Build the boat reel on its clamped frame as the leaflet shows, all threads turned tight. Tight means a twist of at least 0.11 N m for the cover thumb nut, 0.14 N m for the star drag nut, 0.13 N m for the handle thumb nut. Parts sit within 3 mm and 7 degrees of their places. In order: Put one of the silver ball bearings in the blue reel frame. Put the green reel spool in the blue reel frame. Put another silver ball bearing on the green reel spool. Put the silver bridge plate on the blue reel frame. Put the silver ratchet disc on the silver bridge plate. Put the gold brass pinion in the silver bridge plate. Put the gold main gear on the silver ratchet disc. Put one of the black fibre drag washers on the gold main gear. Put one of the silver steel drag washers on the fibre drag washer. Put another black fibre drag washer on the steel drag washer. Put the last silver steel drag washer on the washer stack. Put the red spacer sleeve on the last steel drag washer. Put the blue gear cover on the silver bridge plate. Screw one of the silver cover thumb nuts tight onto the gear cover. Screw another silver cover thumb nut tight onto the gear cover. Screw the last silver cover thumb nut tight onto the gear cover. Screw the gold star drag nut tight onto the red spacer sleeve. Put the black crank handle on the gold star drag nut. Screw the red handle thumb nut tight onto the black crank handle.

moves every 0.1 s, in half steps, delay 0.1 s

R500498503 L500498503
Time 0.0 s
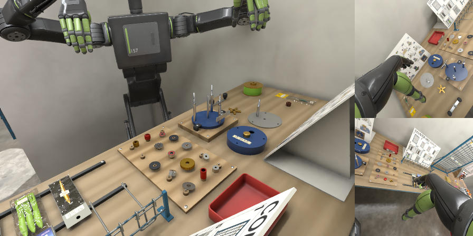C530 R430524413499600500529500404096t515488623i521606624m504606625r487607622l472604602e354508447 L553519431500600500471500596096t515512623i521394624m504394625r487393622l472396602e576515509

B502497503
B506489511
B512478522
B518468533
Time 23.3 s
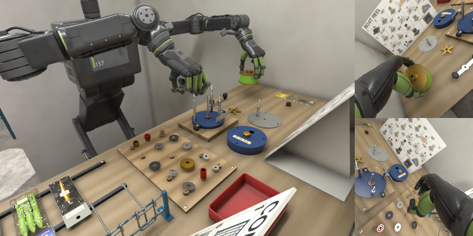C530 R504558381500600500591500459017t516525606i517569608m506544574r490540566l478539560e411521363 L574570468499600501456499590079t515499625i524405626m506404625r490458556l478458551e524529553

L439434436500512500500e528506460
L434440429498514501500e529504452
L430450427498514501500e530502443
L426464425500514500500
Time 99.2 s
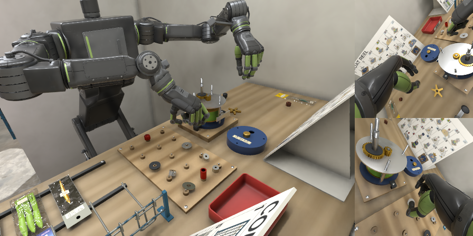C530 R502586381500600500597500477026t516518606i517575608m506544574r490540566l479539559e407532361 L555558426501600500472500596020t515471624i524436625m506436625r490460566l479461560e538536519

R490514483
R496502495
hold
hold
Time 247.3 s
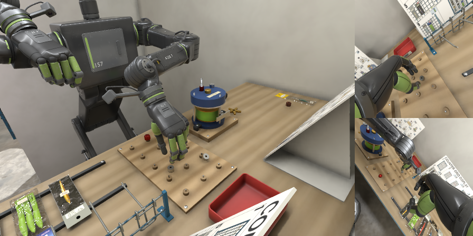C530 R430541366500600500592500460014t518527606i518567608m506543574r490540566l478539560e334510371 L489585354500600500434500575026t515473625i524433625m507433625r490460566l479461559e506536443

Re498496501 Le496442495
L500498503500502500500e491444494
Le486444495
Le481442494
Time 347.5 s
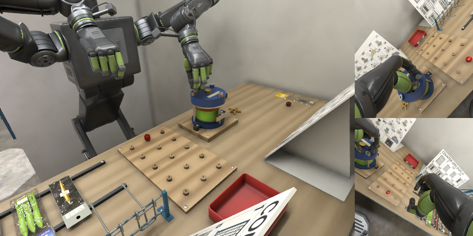C530 R452544386500600500572500431014t518527606i518567608m506543574r490540566l478539560e367486368 L510562410500600500454500589019t514470624i524436625m506437625r490459562l479461558e532496499

L494500499499388498500r500500502e456468396
L494506499500388500500r500500502
L496512501500388500500e446484398
L497512502500398500500e448490414
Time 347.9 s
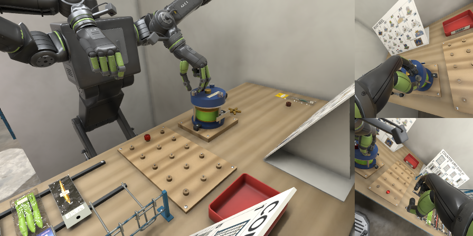C530 R452544386500600500572500431014t518527606i518567608m506543574r490540566l478539560e367486368 L510563410500600499404500528019t514470624i524436625m506436625r490460565l478461560e525492479

L497506502500438500500e469498451
hold
hold
hold
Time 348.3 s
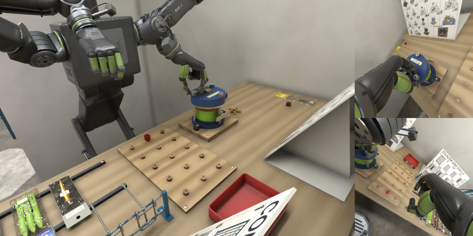C530 R452544385500600500572500431014t518527606i518567608m506543574r490540566l478539560e367486368 L510565409500600499402500480019t514470624i524436625m506436625r490460566l478461560e518490468

L501498502501506502500t501496500i500504500m500504500
L500498500500514500500
L501498502500524500500i500505500m500504500
L501498502500536500500t500497500i500502500m500503500
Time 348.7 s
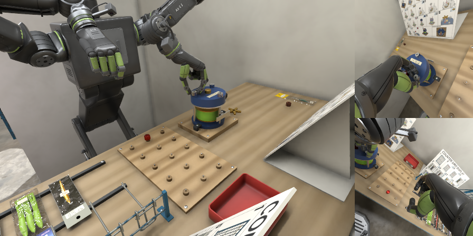C530 R452544385500600500572500431014t518527606i518567608m506543574r490540566l478539560e366486368 L510565410500600499401500485014t515468624i524439625m506439625r490460566l478461560e518490468

L502498503500564500500t500497499m500500499r500500499
L502498503500592500500t501493498i499503499m500502499r500500498l501500498e538502576
L504498505500606500500t501488496i499506498m500504498r500500497
L504498505500608500500t500487495m500505498r500500497l501500497e546524600
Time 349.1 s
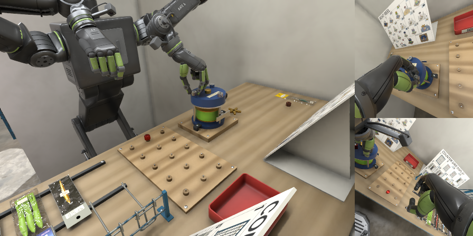C530 R452544385500600500572500431014t518527606i518567608m506543574r490540566l478539560e366486368 L510565409500600500405500531011t516467624i524440626m506441624r490460565l479461559e524491479

L504498505500606500500t500486495i499507497r500500497
L505498504500602500500t499486495i498508497m500505498r500500497l501500497e528528583
L505498504500590500500t499487496r500500497
L505498504500578500500r500500497l500500498e513520545
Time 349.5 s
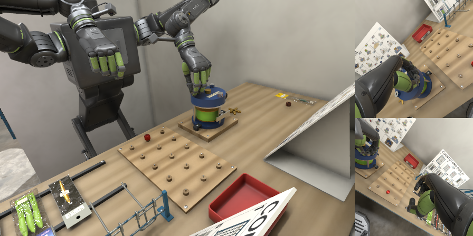C530 R452544386500600500572500431014t518527606i518567608m506543574r490540566l478539560e366486368 L510565410500600501456499590009t517465623i524440625m506442624r491460561l479461556e532496498

L504500502500570500500t498487496r499500497l500500498
L504500502498568501500
L504500502498568501500i499509497r500499498l500499498e520560508
L504500502501568502500
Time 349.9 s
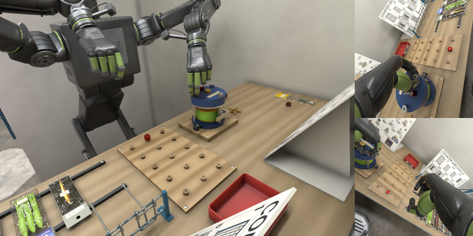C530 R452544385500600500572500431014t518527606i518567608m506543574r490540566l478539560e366486368 L510565409501600500510500599009t516465623i523440625m506442624r490460558l479461553e535502504

L504500502503574500500
L504500502501582502500t498488496m500506498r499499499l500499499
L501502502501588502500
L501502502501598502500e494530428
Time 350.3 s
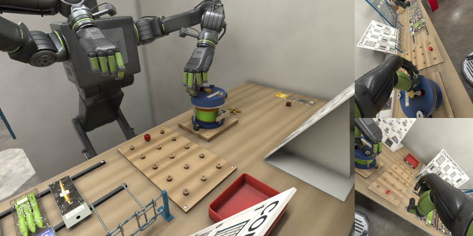C530 R452544385500600500572500431014t518527606i518567608m506543574r490540566l478539560e367486368 L511565409501600500561500579009t516464623i525439625m506441625r490459557l479459552e538513500

L501502502503604500500t498489496i498510497r500498499
L500502503503608500500
L500500503503610500500e467512393
L500500503503610500500
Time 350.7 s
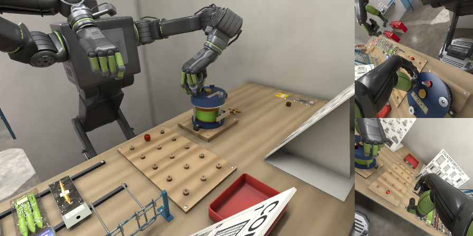C530 R452544385500600500572500431014t518527606i518567608m506543574r490540566l478539560e366486368 L511565409501600499599499515009t515464623i525440625m506440625r490457556l478459551e535519483

L498500501503596500500e458500415
L498500504503554500500t501488496i498507497m499508496l500499500
hold
Lt501488496i498506498m500506497
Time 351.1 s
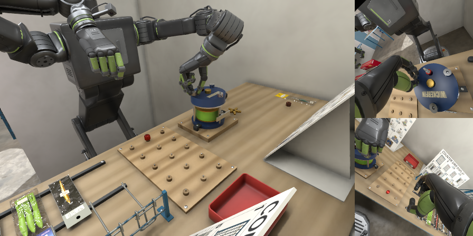C530 R452544385500600500572500431014t518527606i518567608m506543574r490540566l478539560e367486368 L510565409500600499588500453009t514465623i524442625m506441625r490457556l478459551e528519467

L500500503
L500500503502498499500t501492498i499504499m500504499
L500500503502490499500t500498500i500501500m499501500
L500498503500472500500t500501500i500499500m499499500
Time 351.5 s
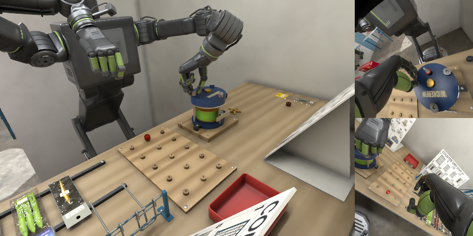C530 R452544386500600500572500431014t518527606i518567608m506543574r490540566l478539560e366486368 L510565409500600500588500452009t514465624i523441625m506441624r490457556l478458551e528519467

L502492503499436498500t500503500i500497500m500497500e526496550
L504488505499404498500e537490582
L502484503498388501500e537486599
L501486504497388502500i500500499e530482602
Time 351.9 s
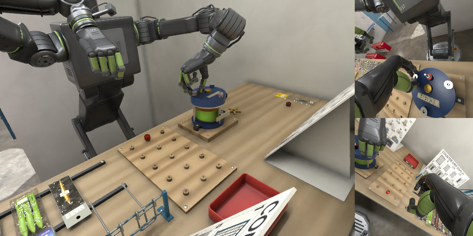C530 R452544385500600500572500431014t518527606i518567608m506543574r490540566l478539560e366486368 L511564409501600500600499494016t514468624i524438625m505438625r490457556l478458551e533518477

L500488503497388500500m500501499
L500494503497390500500
L498494501496402501500e500458572
L497494502496414501500i500499501r500502502l500501502
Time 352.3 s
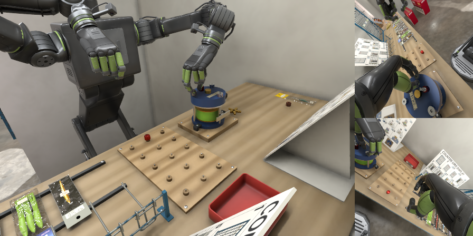C530 R452544386500600500572500431014t518527606i518567608m506543574r490540566l478539560e366486368 L511562410501600501571499570016t514469624i524438624m506438624r490457556l478458551e538514498

L497496502497420500500m500499501l501502502e486444532
L496496501498424501500t501501500m500498501r500503503l500501503
L496494501498428501500i500499500r500501505l501501504
L497496502500426500500t501501500m501499500r500500505e489470488
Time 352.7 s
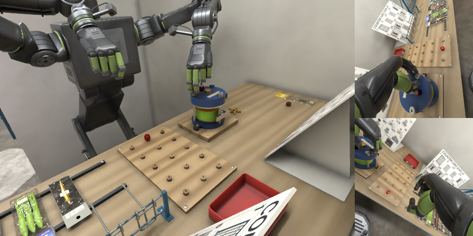C530 R452544386500600500572500431014t518527606i518567608m506543574r490540566l478539560e366486368 L511562410500600500518500598017t514469624i524437625m506437625r490459558l478460553e535502505

L498498501500422500500r500500504l500500503e498496477
L497498500497420500500t500501500l500500502
L497496500497412500500r500500502
L496494498498398501500r500500502l500500501
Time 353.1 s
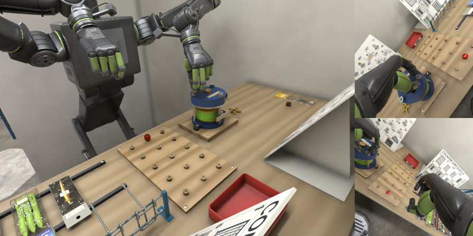C530 R452544386500600500572500431014t518527606i518567608m506543574r490540566l478539560e367486368 L511563410500600500462500593019t515470624i524436625m506436625r490460563l478460557e533498501

L494500499500390500500r500500502l500500501e459464399
L494506499500388500500
L496508501500388500500r500500501e449484396
L496512501501388502500l501501501e451498402
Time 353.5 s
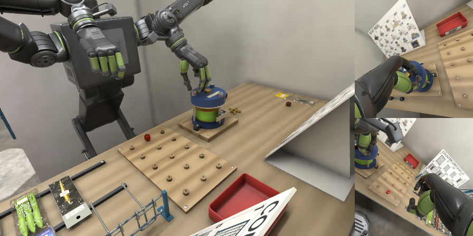C530 R452544386500600500572500431014t518527606i518567608m506543574r490540566l478539560e366486368 L510563410500600499407500538019t515471624i524436625m507436625r490460565l478460558e526492482

L497510502502416499500
L497504502502462499500
hold
hold
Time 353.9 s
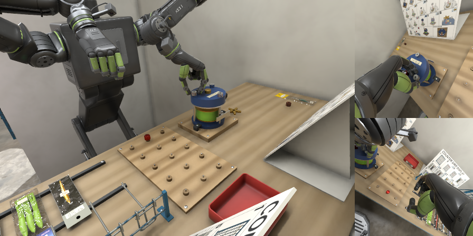C530 R452544385500600500572500431014t518527606i518567608m506543574r490540566l478539560e366486368 L510565409501600499402501481019t515471624i524436625m507436625r490460566l479461559e519492468

L500498503501502502500i500501500
L500500503501506502500t500496500i500505500m500504500
L500500503500512500500
L500498503500524500500i500505500m500504500
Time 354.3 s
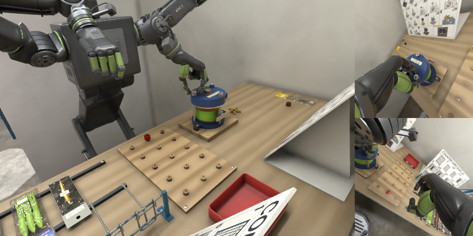C530 R452544386500600500572500431014t518527606i518567608m506543574r490540566l478539560e366486368 L510565410500600500402500482018t515470624i524438625m507437625r490460566l479461559e519492468

L500498503500538500500t500497501i499500500m500504501
L500498503500566500500t500498500i499502499m499500500
L502498503500592500500t501494498i499504498m500502498r500499498l500500498e538502576
L502498503500604500500t501490496i499507497m500503497r500500497
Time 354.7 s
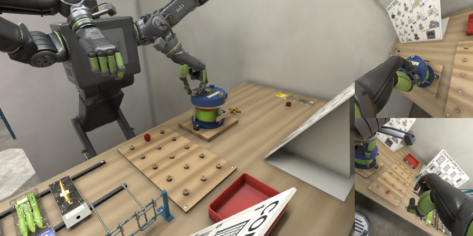C530 R452544385500600500572500431014t518527606i518567608m506543574r490540566l478539560e366486368 L510565410500600500401500513012t515467625i523439626m506441626r490460566l479461559e523492474

L502498503500606500500t501489496i499507498m500504498l501500497
L502498503500604500500t500488496i499508498r500500497e541532597
L502498503500602500500t500487496i499509498m500504499r500500497l501499498e528526586
L502498503500592500500r500500497l500500498e517518567
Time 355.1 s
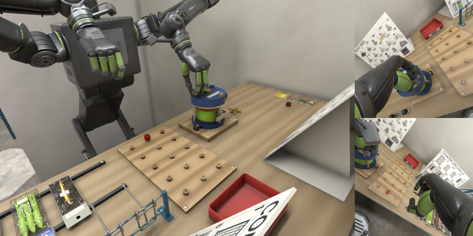C530 R452544386500600500572500431014t518527606i518567608m506543574r490540566l478539560e366486368 L510565410500600500439500580010t516465624i524440625m506442624r490460563l479461556e532497494

L502498503498580501500t499487496i498511497m500505499r500500497l500500498
R498498501 L501498502501572502500m499505498l500500498
L501500502501570502500r500499497l500499498e509526513
L502500503501568502500
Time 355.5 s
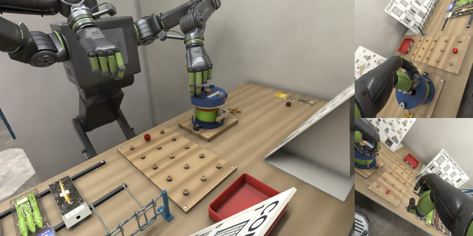C530 R452544386500600500572500431014t518527606i518567608m506543574r490540566l478539560e366486368 L510565410501600500498500600009t516464624i524440626m506442625r490460559l479460554e535501504

L502500503501566502500
L501500502501572502500i498511496r499499499l500499499
L501500502501580502500e508542460
L501502502503588500500
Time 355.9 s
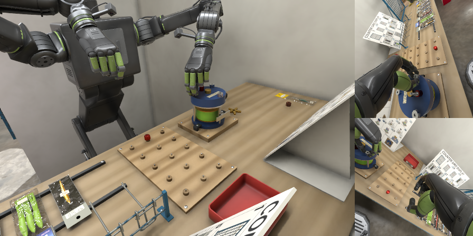C530 R452544385500600500572500431014t518527606i518567608m506543574r490540566l478539560e366486368 L510565409501600499549500587008t516464624i524440626m505442624r490459557l479459552e537510503

L500502503503598500500t499488496r500499499l500499499
L500500503504604502500e487526413
L500500503504608502500
L497500502503608500500e468512397
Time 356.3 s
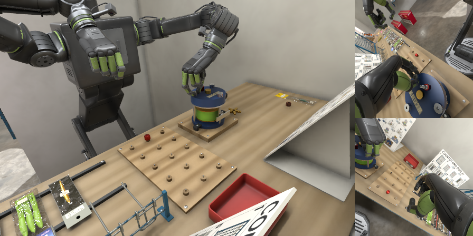C530 R452544385500600500572500431014t518527606i518567608m506543574r490540566l478539560e366486368 L511565409501600499594499534008t514464624i525441626m505442624r490458556l478458551e536516488

L497500502503608500500
L498500504503594500500e460502418
L498500504503554500500
hold
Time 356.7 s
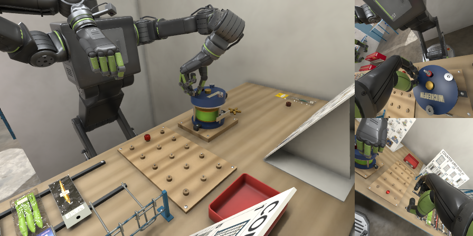C530 R452544385500600500572500431014t518527606i518567608m506543574r490540566l478539560e367486368 L510565408500600499591499459008t514465624i524442625m505442624r490458556l478458551e529518469

hold
Lt502486495m501505498r500499500
Lt502491497i498505498m501503499
L501498504500490500500t500498500i500501500m500501500r499500500
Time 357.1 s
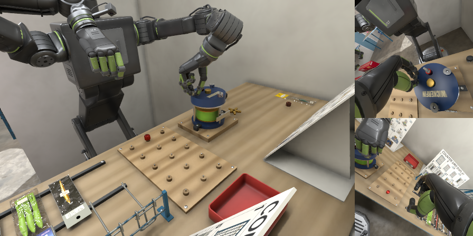C530 R452544385500600500572500431014t518527606i518567608m506543574r490540566l478539560e366486368 L510565409500600499588500452008t513465624i524442625m505442624r490458556l478458551e528518467

L501498504500472500500t500501500i500498500m499499500r500501500
L501492504500434500500t500503500i500497500m499497500e526494553
L502488503500402500500t500503500i500496500m500496500e536490580
L502484503498390501500e536486597
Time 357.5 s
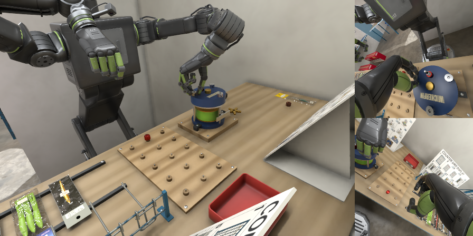C530 R452544385500600500572500431014t518527606i518567608m506543574r490540566l478539560e366486368 L510564409501600500597499475013t513468624i524440625m505440625r490458556l478458551e531518472

L501486504497388500500t500501500e529482605
L501490504497388500500i500498500r500500501l500500501e520478602
L497494502498390501500t501501500r500500503l500502504e509470587
L496494501497402502500m500499500r500501503l500501503e498454568
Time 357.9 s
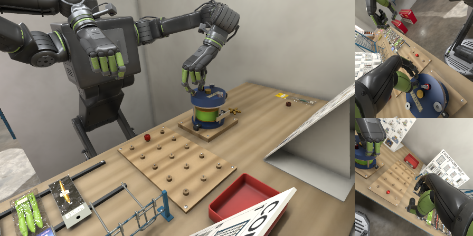C530 R452544386500600500572500431014t518527606i518567608m506543574r490540566l478539560e366486368 L511563410501600500584499554017t513469624i524437626m505437625r490458556l478458551e537514493

L497494502496414501500t501501500i499500500m501499500r500501507l501502505
L498494501497422500500r500501505l500500503e484442529
L497496500497428500500r500500504
L496496501500432500500m500499501r500500502l500500502
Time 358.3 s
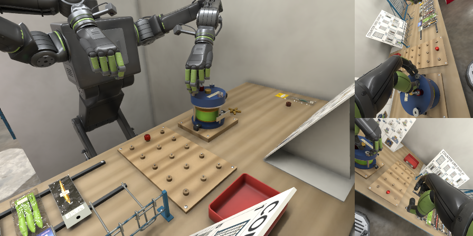C530 R452544386500600500572500431014t518527606i518567608m506543574r490540566l478539560e366486368 L511562410500600500532500595019t514470624i524436626m506436625r490460563l478460556e535503504

L497496502500432500500r500500502e483462490
L497496502497428500500t501500500l501501502e493488483
L497498500497424500500r500500501e504512472
L497496500498418501500e503514453
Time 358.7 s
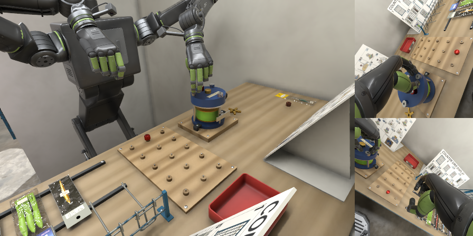C530 R452544385500600500572500431014t518527606i518567608m506543574r490540566l478539560e366486368 L510562410500600500481500598020t514470624i523436626m506435626r490460565l478460559e532495503

L497496500498406501500
L494498499500394500500
L494502499500388500500e455470394
L494508499500388500500
